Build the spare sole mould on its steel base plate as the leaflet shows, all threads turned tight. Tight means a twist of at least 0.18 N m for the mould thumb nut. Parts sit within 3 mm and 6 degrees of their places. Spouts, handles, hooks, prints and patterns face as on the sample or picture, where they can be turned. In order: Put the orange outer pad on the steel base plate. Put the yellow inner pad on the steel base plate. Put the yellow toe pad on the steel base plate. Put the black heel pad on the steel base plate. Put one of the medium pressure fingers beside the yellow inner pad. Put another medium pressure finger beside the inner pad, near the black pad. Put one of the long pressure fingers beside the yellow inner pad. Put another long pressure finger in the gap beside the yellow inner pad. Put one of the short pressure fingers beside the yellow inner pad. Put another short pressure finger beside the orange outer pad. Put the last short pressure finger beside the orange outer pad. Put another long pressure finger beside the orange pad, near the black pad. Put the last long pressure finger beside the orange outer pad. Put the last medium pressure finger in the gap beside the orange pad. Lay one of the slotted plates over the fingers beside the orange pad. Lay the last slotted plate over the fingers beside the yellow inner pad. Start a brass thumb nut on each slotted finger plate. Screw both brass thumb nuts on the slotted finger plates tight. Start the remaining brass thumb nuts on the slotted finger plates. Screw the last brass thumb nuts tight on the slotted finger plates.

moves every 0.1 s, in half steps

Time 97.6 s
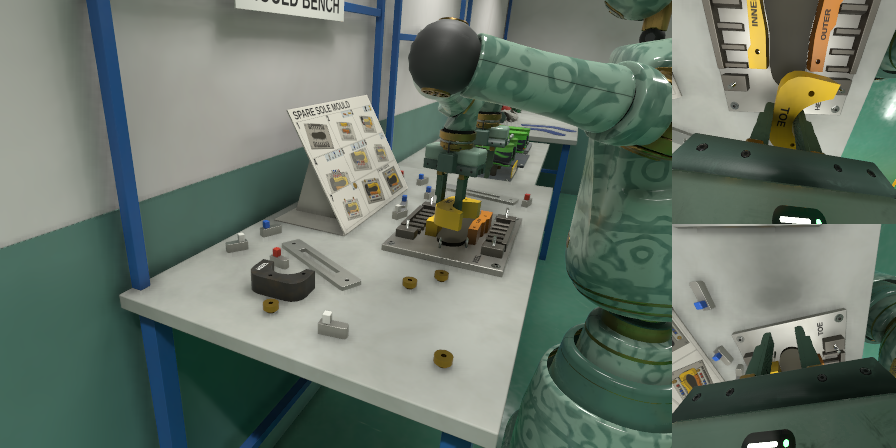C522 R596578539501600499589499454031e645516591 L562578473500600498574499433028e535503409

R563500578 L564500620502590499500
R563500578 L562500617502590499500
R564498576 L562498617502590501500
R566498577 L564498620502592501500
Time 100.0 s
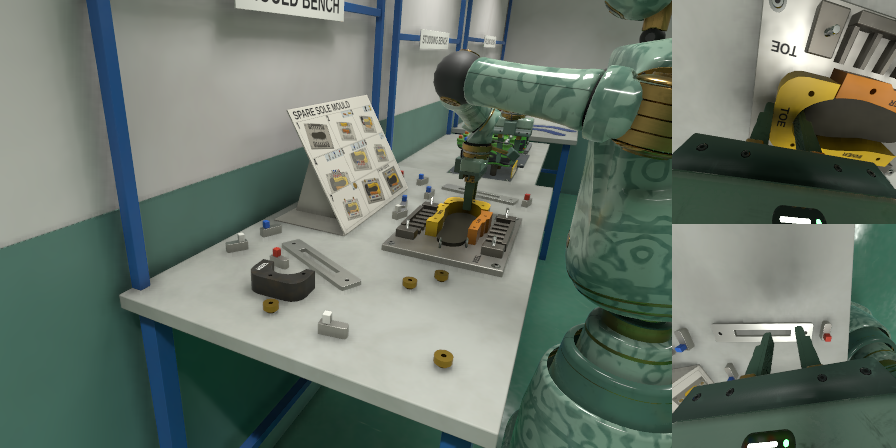C522 R626578576500600500589500454031e697520588 L586595522500600499455499411028e556513462

L501504498
R501498498
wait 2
L500500500500500500510
hold
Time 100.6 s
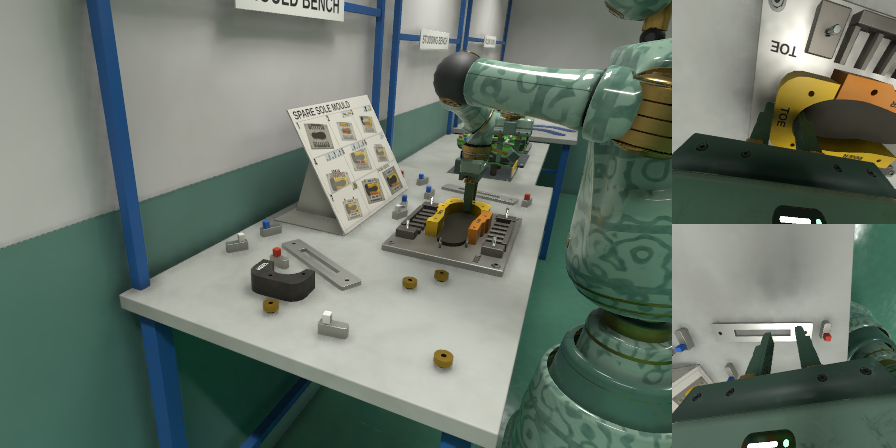C522 R626578576500600500589500454031e697520588 L586595521500600499455499411028e555513462

hold
hold
L501492498
L501482498
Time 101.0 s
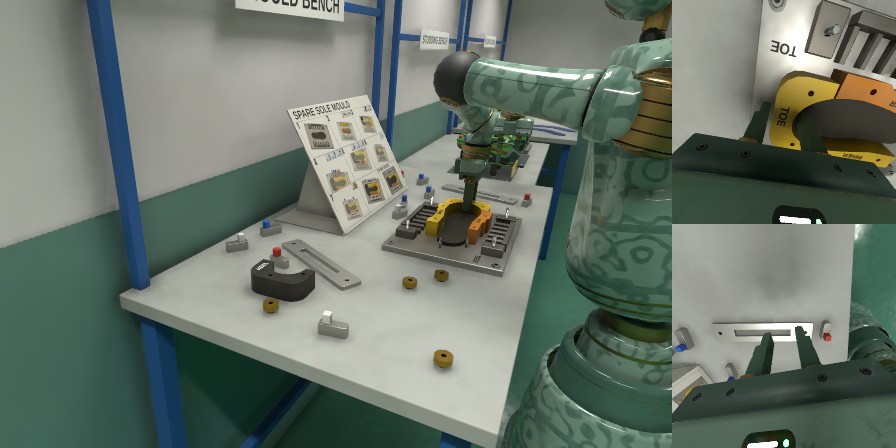C522 R626578576500600500589500454031e697520588 L586594521500600499455499411038e555513462

L495460495500496500500
L485436485500488500500
L464436467500470500516
L433456442500446500500
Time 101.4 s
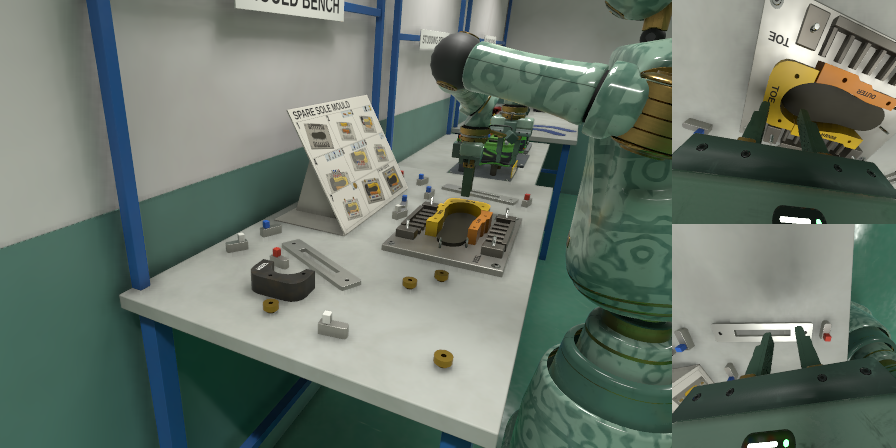C522 R626578576500600500589500454031e697520588 L581583517500600499469499405053e552506457

L412480423500428500500
L400492412500418500500
L397498409500414500500
L397500409500412500500
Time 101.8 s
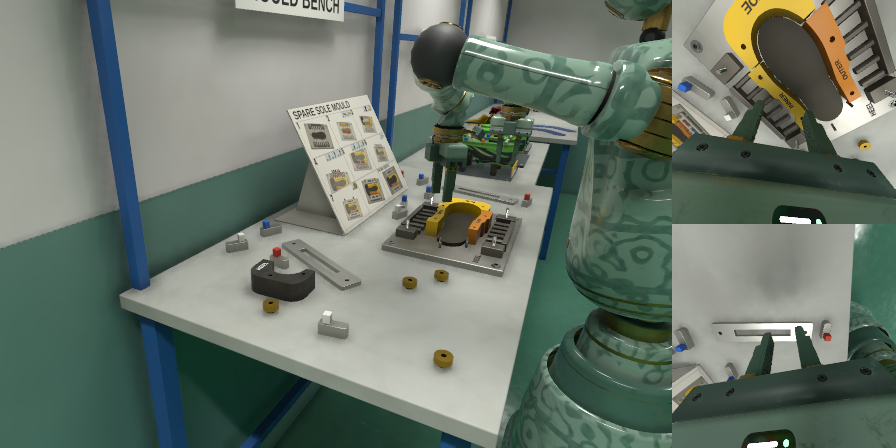C522 R626578576500600500589500454031e697520588 L561582499500600500527500404054e540503436

L395500408498412499500
L393500407498412499500
L395500408498414499500
L395500408500414500500
